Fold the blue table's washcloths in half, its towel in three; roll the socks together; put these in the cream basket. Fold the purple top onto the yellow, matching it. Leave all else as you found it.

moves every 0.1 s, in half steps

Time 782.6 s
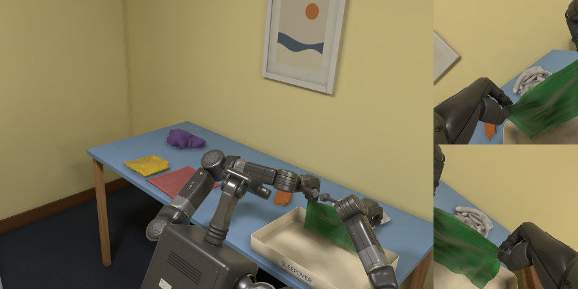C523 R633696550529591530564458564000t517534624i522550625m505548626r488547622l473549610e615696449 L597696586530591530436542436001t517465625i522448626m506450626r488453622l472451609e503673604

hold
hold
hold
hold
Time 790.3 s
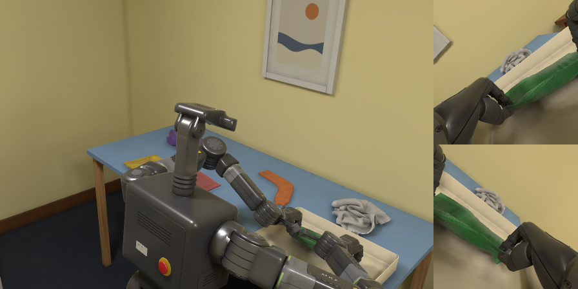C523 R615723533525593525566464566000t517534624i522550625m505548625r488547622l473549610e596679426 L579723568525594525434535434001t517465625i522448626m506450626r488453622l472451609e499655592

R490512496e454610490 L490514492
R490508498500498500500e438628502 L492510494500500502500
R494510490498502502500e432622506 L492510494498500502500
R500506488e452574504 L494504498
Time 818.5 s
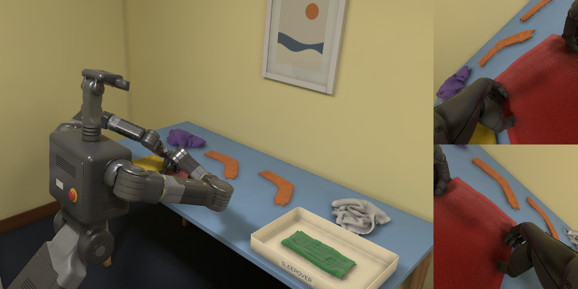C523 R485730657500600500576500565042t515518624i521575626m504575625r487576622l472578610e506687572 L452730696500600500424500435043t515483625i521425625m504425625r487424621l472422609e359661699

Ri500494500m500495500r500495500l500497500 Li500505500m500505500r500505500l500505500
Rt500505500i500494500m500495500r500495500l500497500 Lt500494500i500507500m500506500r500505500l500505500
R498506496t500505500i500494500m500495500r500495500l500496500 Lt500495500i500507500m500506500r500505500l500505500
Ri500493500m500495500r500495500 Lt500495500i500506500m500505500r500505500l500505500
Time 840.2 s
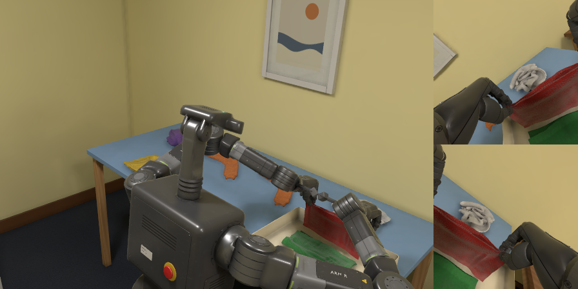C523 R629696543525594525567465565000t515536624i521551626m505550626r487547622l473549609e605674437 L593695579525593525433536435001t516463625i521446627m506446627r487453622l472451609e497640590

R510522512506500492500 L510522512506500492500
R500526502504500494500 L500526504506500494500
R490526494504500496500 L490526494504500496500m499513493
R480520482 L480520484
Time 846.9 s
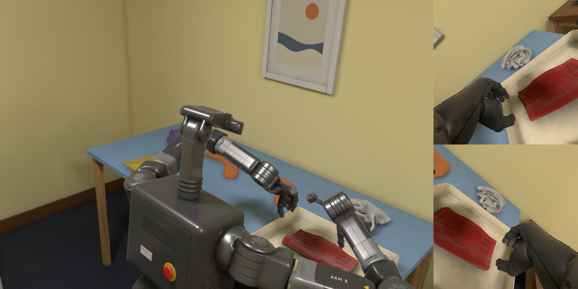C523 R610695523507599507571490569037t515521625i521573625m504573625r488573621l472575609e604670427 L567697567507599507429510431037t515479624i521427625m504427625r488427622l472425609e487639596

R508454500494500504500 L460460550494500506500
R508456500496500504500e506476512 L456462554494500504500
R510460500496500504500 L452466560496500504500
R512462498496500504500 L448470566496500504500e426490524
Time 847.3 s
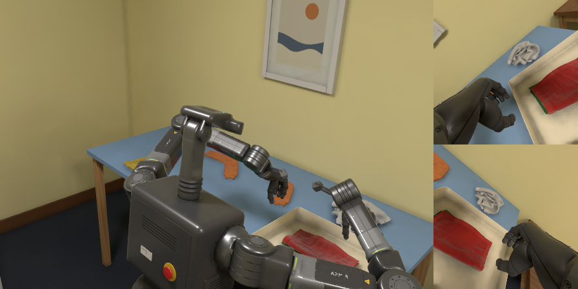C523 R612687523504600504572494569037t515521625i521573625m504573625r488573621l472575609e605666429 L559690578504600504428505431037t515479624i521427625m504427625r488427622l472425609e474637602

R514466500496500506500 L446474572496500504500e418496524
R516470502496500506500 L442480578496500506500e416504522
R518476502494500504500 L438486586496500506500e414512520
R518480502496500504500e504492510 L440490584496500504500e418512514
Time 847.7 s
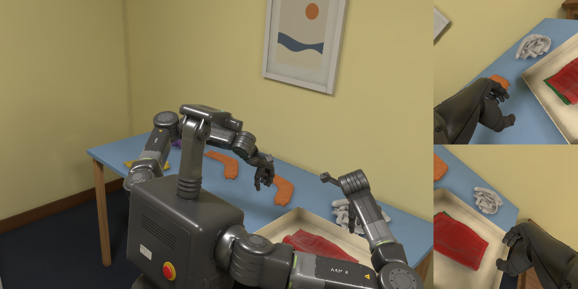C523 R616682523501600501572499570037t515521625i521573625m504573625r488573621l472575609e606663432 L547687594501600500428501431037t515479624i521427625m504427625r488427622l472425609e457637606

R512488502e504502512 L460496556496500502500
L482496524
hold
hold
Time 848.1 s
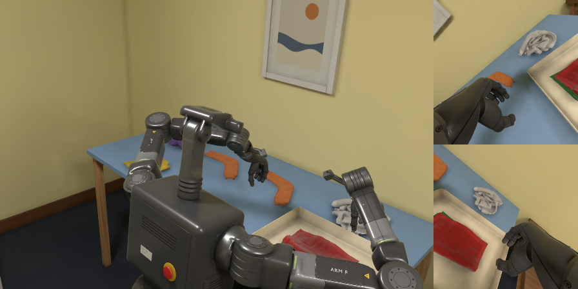C523 R617681523499600500572500570037t515521625i521573625m504573625r488573621l472575609e606663433 L544686599500600499428499431037t515479624i521427625m504427625r488427622l472425609e450638607

hold
hold
hold
L500500498
hold
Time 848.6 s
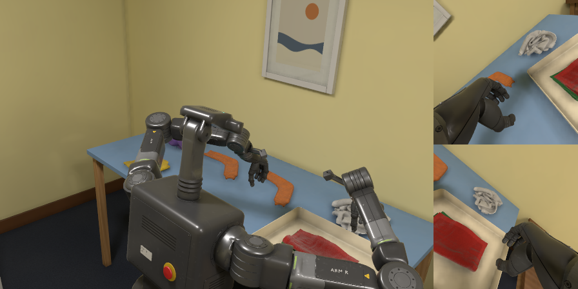C523 R617681523500600500572500570037t515521625i521573625m504573625r488573621l472575609e606663433 L544686598500600499428499431037t515479624i521427625m504427625r488427622l472425609e450638607

hold
hold
hold
B506500503
B516499508
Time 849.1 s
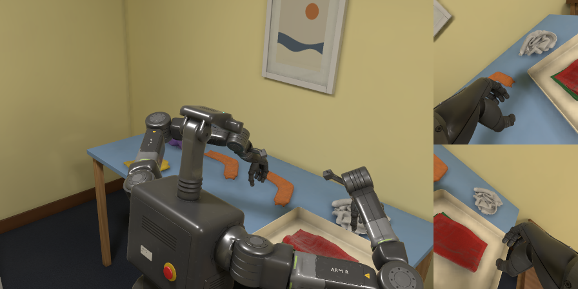C523 R617681524500600501571500570037t515521625i521573625m504573625r488573621l472575609e607663434 L544686599500600500428500430037t515479624i521427625m504427625r488427622l472425609e451638608

B528497515
R506504508498500500500 B538495520
R506502506 B546495524
B552495526
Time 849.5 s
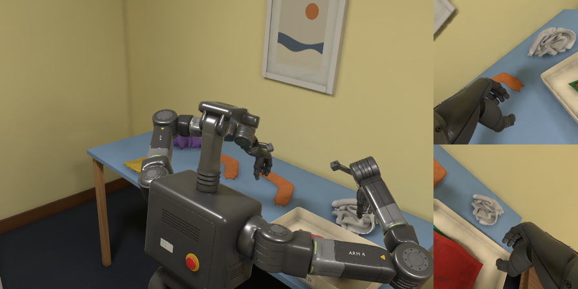C523 R629681545500600500567500574037t515521625i521573625m504573625r488573621l472575609e621663451 L551687615500600499433499426037t515479624i521427625m504427625r488427622l472425609e456638616

B556495528
B557494530
B556494530
B552495527
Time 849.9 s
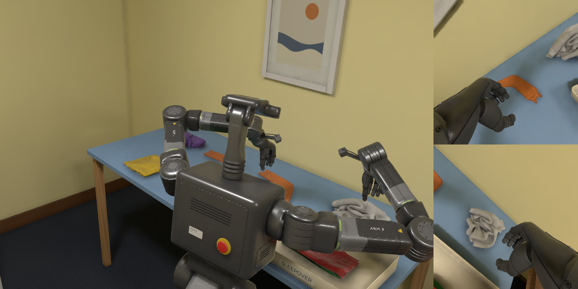C523 R641681574500600500560500580037t515521625i521573625m504573625r488573621l472575609e642663480 L558687637500600499440499420037t515479624i521427625m504427625r488427622l472425609e463638629

B547496524
B539496520
B529497515
B518498509
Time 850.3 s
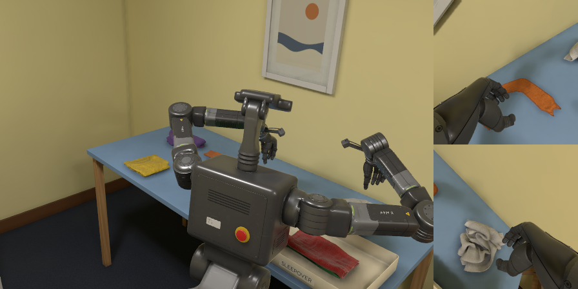C523 R648681593500600500555500583037t515521625i521573625m504573625r488573621l472575609e655663501 L561687651500600499444499417037t515479624i521427625m504427625r488427622l472425609e466638639

B507499504
hold
hold
hold
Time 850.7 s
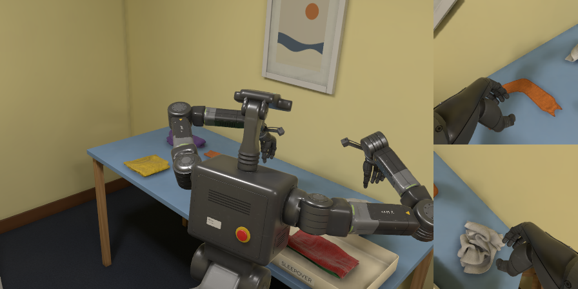C523 R647680593500600500555500583037t515521625i521573625m504573625r488573621l472575609e657663503 L560686651500600500445500417037t515479624i521427625m504427625r488427622l472425609e467638640

hold
hold
hold
hold
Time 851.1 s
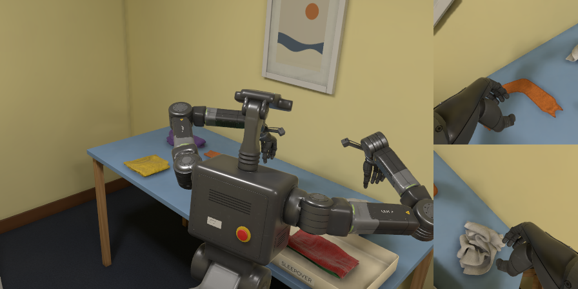C523 R648681594500600500555500584037t515521625i521573625m504573625r488573621l472575609e657663504 L561687652500600499445499417037t515479624i521427625m504427625r488427622l472425609e467638640

hold
hold
hold
R522518512500496500500t500503500i500498500m500497500r500498500l500497500 L528504490t500503500i500497500m500497500r500497500l500497500
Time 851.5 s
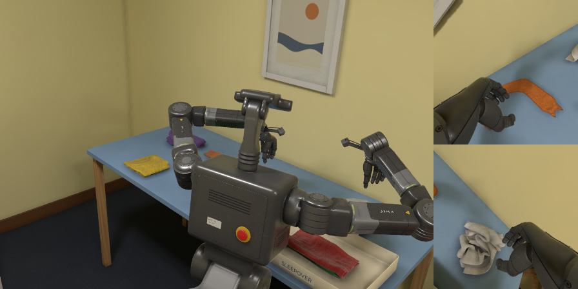C523 R648681594500600500555500584037t515521625i521573625m504572625r488573621l472575609e657663504 L561686652500600499445499417037t515479624i521427625m504427625r488427622l472425609e467638640

R546536526500492500500i500499500m500499500r500496500l500496500 L556510478500502500500t500508500i500492500m500493500r500492500l501494500
R562550532500490500500t500511498i500495499m500497499 L576516472m500493500
R562550534500490500500t499501500i500500501m500499500 L576514474l500495500
R558550534500490500500t500506499i500497500m500497500 L574514474502502500500e580496498
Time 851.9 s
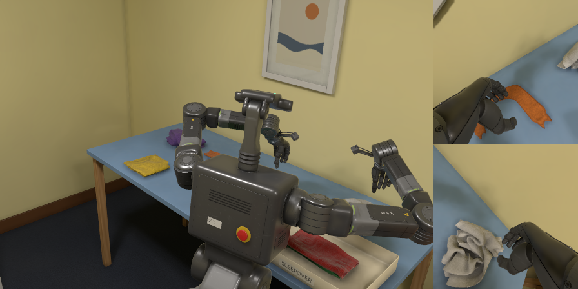C523 R660691601499600499549501587028t515527624i521570625m504570625r488569621l472572609e656667505 L576690647500600499444499417052t515486624i521420625m504420625r487420622l473418609e481639641

R556546534502492498500t500497501i500500501m500499501 L570512474e576494494
R556546532502492498500i500499500 L570512474500502498500
R558546532502490498500 L570514472500502498500
R558548534500490500500 L572516474
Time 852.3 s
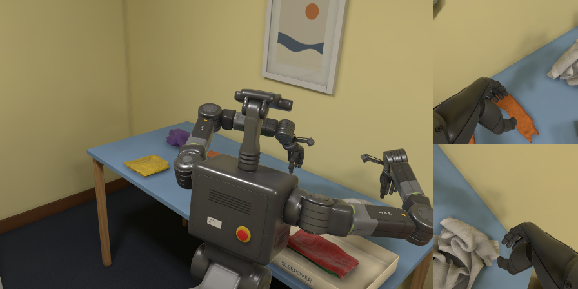C523 R672701608500600500543500590028t515525625i521569626m504569626r488569621l472572609e656670509 L590693642500600499443499418052t515487624i521420625m504420625r487420622l473418609e496639640

R558548534500490500500 L572514474502502500500
R558548534500490498500 L572514474e576506478
R552544532502492498500 L566512476500502498500
R534526520 L540506484500502498500
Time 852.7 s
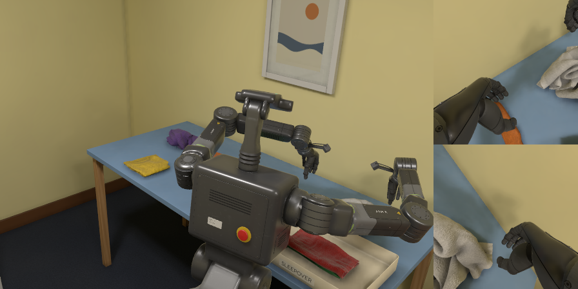C523 R684711614500600500538501593029t515525625i521569626m504569626r488569621l472572609e654674517 L605696637500600500442500419052t515487624i521420625m504420625r488419622l473418609e511640636

L514500494
hold
hold
hold
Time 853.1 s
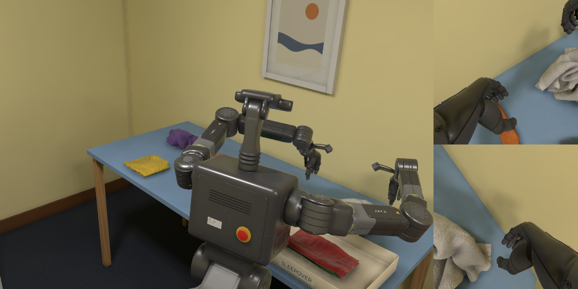C523 R684711615500600500538500593029t515525625i521569626m504569626r488569621l472572609e654674518 L605696637500600500441500419052t515487624i521420625m504420625r488419622l473418609e513641635

hold
hold
hold
hold
R498510512e498494514
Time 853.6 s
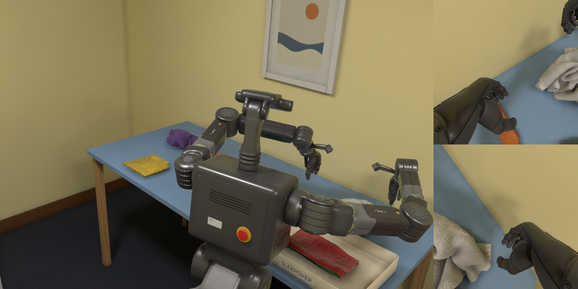C523 R685711615500600500538500593029t515525625i521569626m504569626r488569621l472572609e654674518 L605696637500600500441500419052t515487624i521420625m504420625r488419622l473418609e513641635

R500524524e494496526
R498532528
R496532524500502500500
R494530518
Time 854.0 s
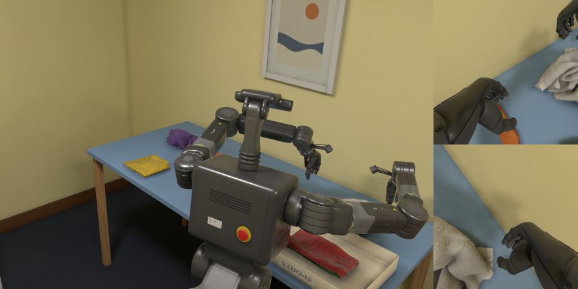C523 R685717620500600500538500592029t515525625i521569626m504569626r488569621l472572609e653674522 L605696637500600500441500419052t515487624i521420625m504420625r488419622l473418609e513641635

R494526512500502500500
R496524508
R496524506500502500500
R494524502
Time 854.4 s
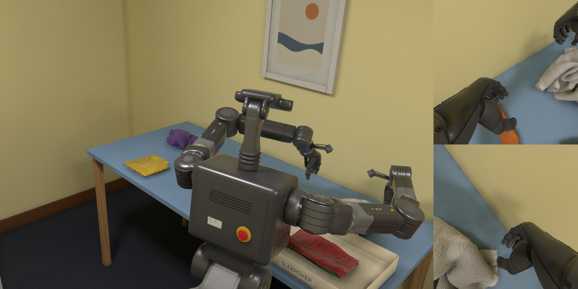C523 R684723622500600500539500592029t515525625i521569626m504569626r488569621l472572609e651677525 L605696637500600500441500419052t515487624i521420625m504420625r488419622l473418609e513641635

R494524496
R490522488
R488518480
R488510484
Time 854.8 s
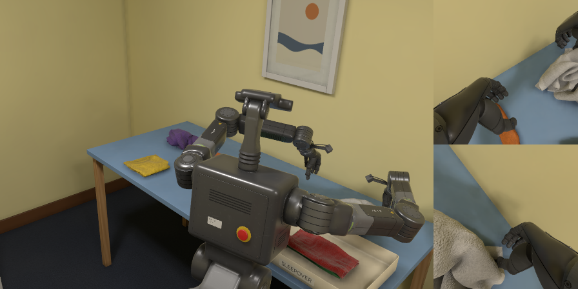C523 R683728620500600500540500592029t515525625i521569626m504569626r488569621l472571609e652679522 L605696637500600500441500419052t515487624i521420625m504420625r488419622l473418609e513641635

R492502492
hold
hold
hold
R498498500
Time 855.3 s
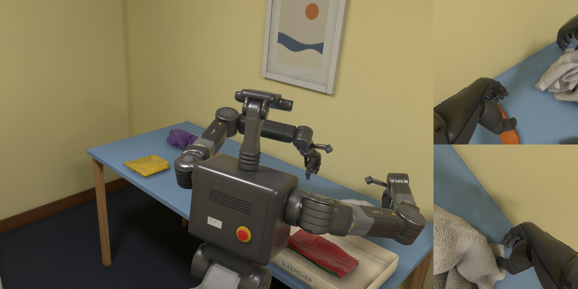C523 R682729619499600500540500592029t515525625i521569626m504569626r488569621l472572609e652679521 L605696637500600500441500419052t515487624i521420625m504420625r488419622l473418609e513641635

R498502500
R498504500
R498504498
R496504498
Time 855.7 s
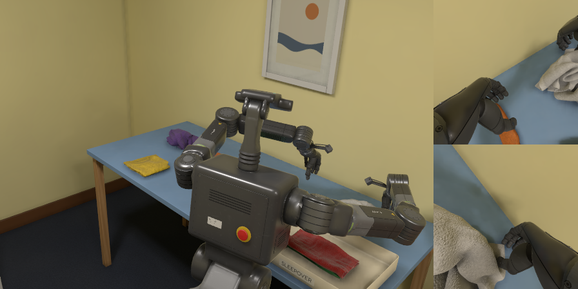C523 R682730619499600500540500592029t515525625i521569626m504569626r488569621l472572609e652679521 L605696637500600500441500419052t515487624i521420625m504420625r488419622l473418609e513641635

R496504498
R498504498
Rt500499500
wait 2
Rt500504500i500494500m500494500r500496500l500495500
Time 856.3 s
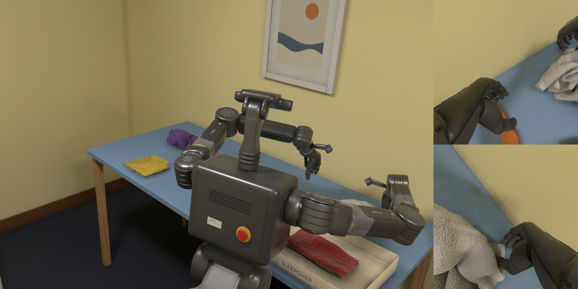C523 R682730619499600500540500592028t515525624i521569626m504569626r488569621l472571609e652680521 L605696637500600500441500419052t515487624i521420625m504420625r488419622l473418609e513641635

R496504498
Rt500505500i500494500m500494499r500496500l500495500
Rt500505500i500494500m500494500r500496500l500495500
R498506500t500505500i500494500m500494500r500496500l500495500
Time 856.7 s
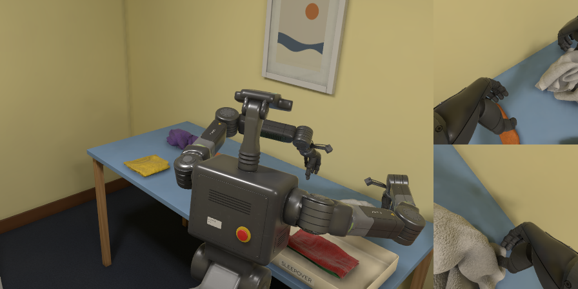C523 R682730619499600500540500592017t515528625i521561626m504561626r488564621l472564609e652680521 L605696637500600500441500419052t515487624i521420625m504420625r488419622l473418609e513641635

Rt500505500i500494500m500495500r500496500l500495500
Rt500506500i500493500m500494500r500496500l500495500
Rt500507500i500493500m500494500r500496500l500495500
Rt500508499i500493499m500494499r500495500l500495500
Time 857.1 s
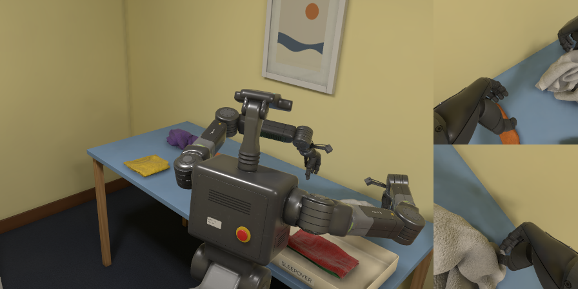C523 R682730619499600500540500592006t514532625i521553626m504553626r488559621l472558609e652680522 L605696637500600500441500419052t515487624i521420625m504420625r488419622l473418609e513641635

R498506498t500502499i500492498m500494499r500495500l500495500
Rm500494499r500495500l501495500
R498504498t501506499i500497499m500500499r500494500l501494500
Rt502519495i499493497m500499499r500492500l500495500
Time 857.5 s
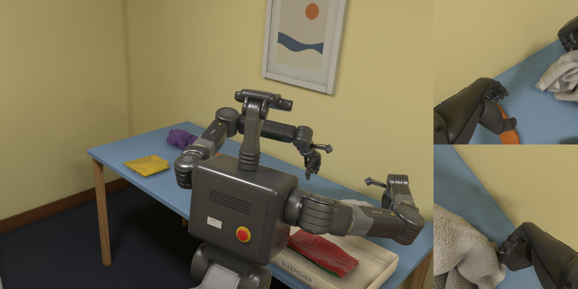C523 R682730619499600500540500592001t515533625i521549625m504549624r488552622l472551609e652680522 L605696637500600500441500419052t515487624i521420625m504420625r488419622l473418609e513641635

Rt504530488i498487494m501496497
Rt504535484i498483492m501493496l500498500
R498506500
Rm500493497
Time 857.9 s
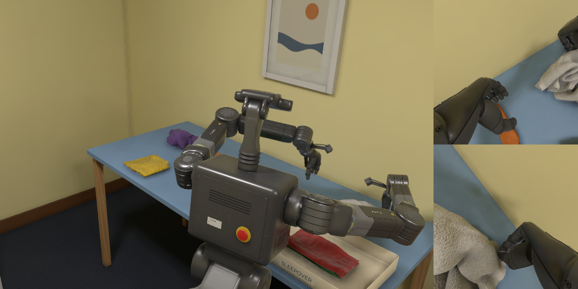C523 R682730619499600500540500592000t514537624i520549625m505548624r488547622l472549609e652680521 L605696637500600500441500419052t515487624i521420625m504420625r488419622l473418609e513641635

Rt505532485
hold
hold
Rt505532485
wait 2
R502490498502502498500
R506474498502504496500
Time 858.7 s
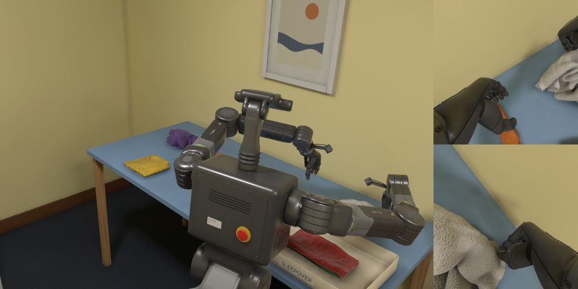C523 R683730619500600500540500592000t514537624i520550625m504548624r488547621l472549609e652680521 L605696637500600500441500419052t515487624i521420625m504420625r488419622l473418609e513641635

R508462498504506496500i499481491
R506454498506506496500
R506454494506504496500
R504456494506504496500
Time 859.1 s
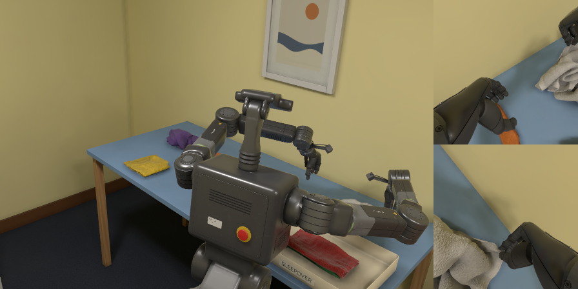C523 R685722619502600504543496590000t515538624i521550626m504548624r488547621l472549609e653677519 L605696637500600500441500419052t515487624i521420625m504420625r488419622l473418609e513641635

R504458492506506496500
R504458492506508496500
R504456490508508496500
R502458488508508496500
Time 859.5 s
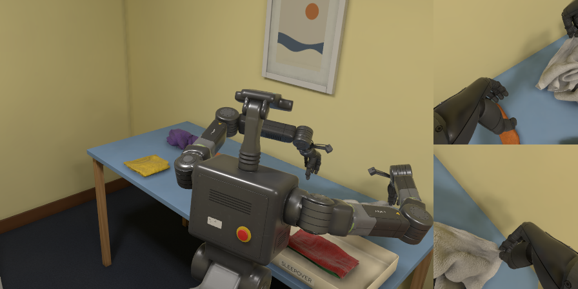C523 R686714617505600508547490588000t515538624i521550626m504548624r488547621l472549609e654675516 L605696637500600500441500419052t515487624i521420625m504420625r488419622l473418609e513641635

R502458488508508496500
R502458486506508496500
R500458486508506496500
R500458484508508496500
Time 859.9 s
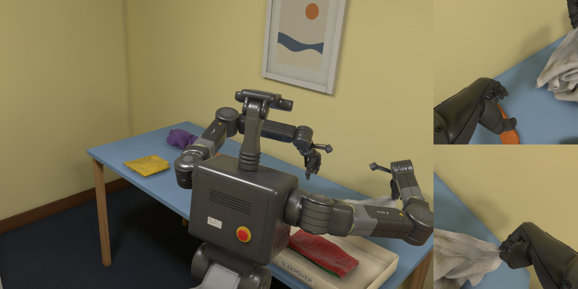C523 R687706615509599513551485584000t515538624i521550626m504548624r488547621l472549609e655672511 L605696637500600500441500419052t515487624i521420625m504420625r488419622l473418609e513641635

R500460484508508494500
R500462484506508496500
R498474488504504498500
hold
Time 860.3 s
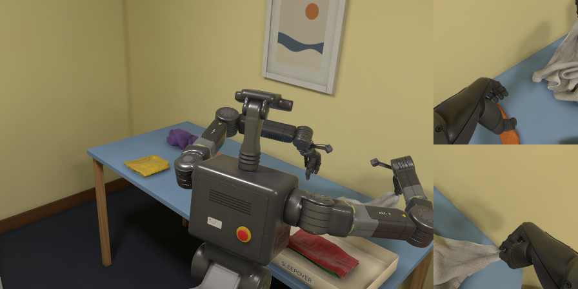C523 R688700612512598517555479581000t515538624i521550626m504548624r488547621l472549609e656671507 L605696637500600500441500419052t515487624i521420625m504420625r488419622l473418609e513641635

hold
hold
hold
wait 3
R498496500500500498500
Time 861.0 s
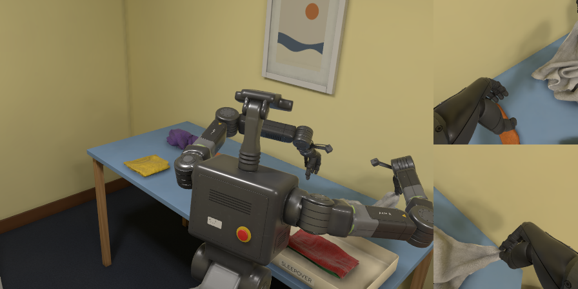C523 R688700612512598517555479581000t515538624i521550626m504548624r488547621l472549609e656671507 L605696637500600500441500419052t515487624i521420625m504420625r488419622l473418609e513641635

R496496502 B500500499
R492496508 B500500497
R488496516500498500500 B500500493
R484498524500496500500 B500500490
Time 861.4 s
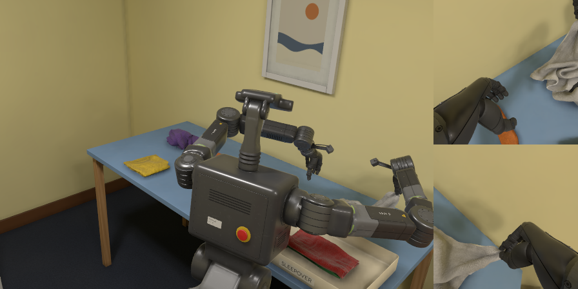C523 R688700612512598517555479581000t515538624i521550626m504548624r488547621l472549609e656671507 L607696636500600500440500420052t515487624i521420625m504420625r488419622l473418609e514641635

R478498532500494500500 B500500486
R474496540500492500500 B500500484
R472496544500492500500 B500500482
R470496550502490500500 B500500480
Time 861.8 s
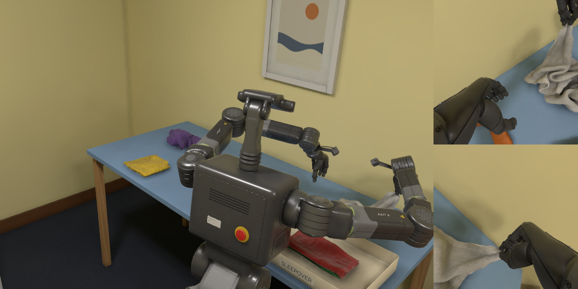C523 R688700612512598517555480581000t515538624i521550626m504548624r488547621l472549609e654671508 L613696631500600500436500423052t515487624i521420625m504420625r488419622l473418609e519641635

R466496552502490498500 B500500479
R466496554500490498500 B500500478
R466498554500492500500 B500500478
R468498552500492500500 B500500479
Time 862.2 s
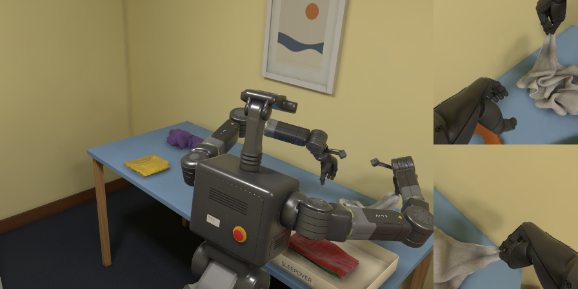C523 R688700612512598517555479581000t515538624i521550626m504548624r488547621l472549609e652671508 L620696625500600500431500427052t515487624i521420625m504420625r488419622l473418609e527641635

R470496548500492500500 B500500481
R472496544500492500500 B500500482
R476496538500492500500 B500500484
R478498532 B500500487
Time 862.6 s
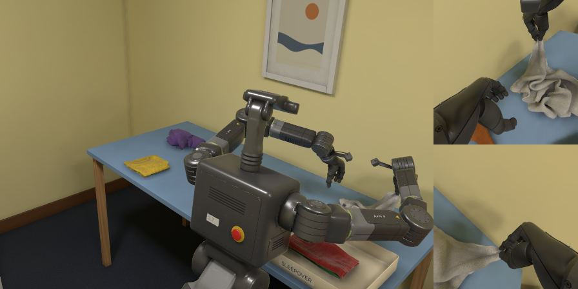C523 R688700612512598517555480581000t515538624i521550626m504548624r488547621l472549609e650671509 L625696620500600500427500431052t515487624i521420625m504420625r488419622l473418609e533641635

R484496524502496498500 B500500490
R488498516 B500500494
R494496508500498500500
hold
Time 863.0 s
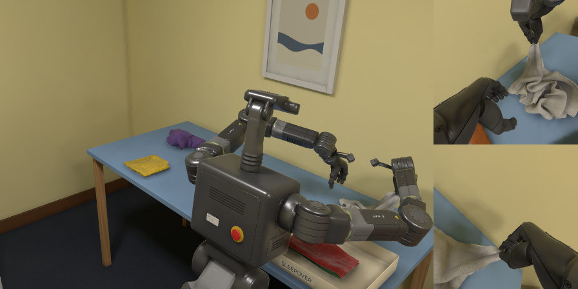C523 R688700612512598517555479581000t515538624i521550626m504548624r488547621l472549609e649671509 L627696618500600500426500432052t515487624i521420625m504420625r488419622l473418609e536641635

R496496500 L496498500
hold
hold
hold
L510502520500492500500t500494500i500504500m500505500r500505500l500506500
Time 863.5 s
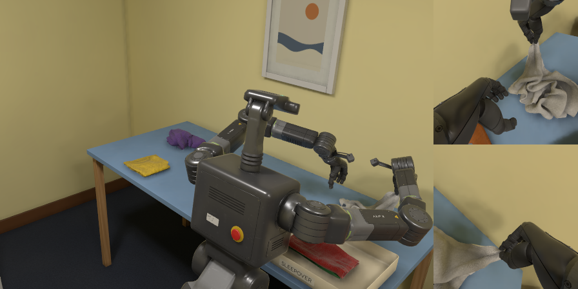C523 R687700612512598517555479581000t515538624i521550626m504548624r488547621l472549609e649671509 L627696618500600500427500432052t515487624i521420625m504420625r488420622l473418609e535641635

L522508540500486500500i500505500
L528514548500482500500t500494500i500505500m500505500r500505500l500506500
L528516546500482500500t500496500i500505500m500505500r500505500l500504500
L528516542500480498500t500499500i500501500m500501500
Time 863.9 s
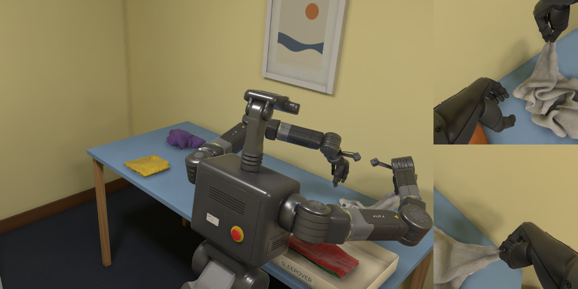C523 R688700612512598517555479581000t515538624i521550626m504548624r488547621l472549609e649671509 L633699627500600500435499424038t515480624i521426625m504427625r488426622l472425609e539644633

L528518538500480498500t500490498i500505499m500503499
L528522534502482500500t499500500i500501500m500501500
L528524532502482500500t500493499i500505500m500503500e536518470
L526526530500482500500t500503501i500500501m500501501
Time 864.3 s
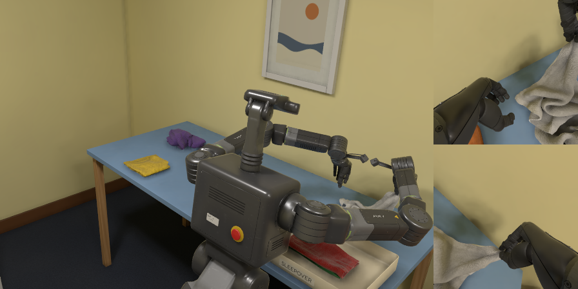C523 R688700612512598517555479581000t515538624i521550626m504548624r488547621l472549609e649671509 L639704634499600500446499416031t515475624i521429625m504429625r488428622l472426609e546648628

L524526526500484498500t500496500i500502500m500501500
L526532522500488498500t500503501i500499500
L528536518502490498500
L528540512502492500500e536550460
